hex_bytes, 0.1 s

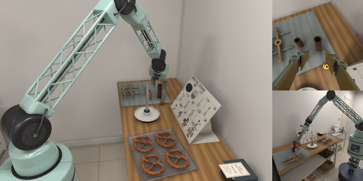R 164 703 1406, 8 84 54, 93 13 -35, 60. Base. Camera 862, -1 47 88, 100 2 0

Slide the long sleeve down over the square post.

8507F485E7DE842732A85800800800
